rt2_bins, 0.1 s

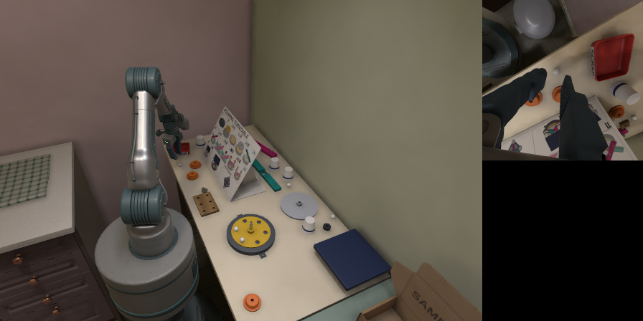R 113 578 87, 7 12 -99, 50 85 14, 29. Base. Camera 225 -744 1022, 13 78 -61, 99 -16 0

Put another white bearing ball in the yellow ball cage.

0 128 128 124 128 128 128 174 128 128 128
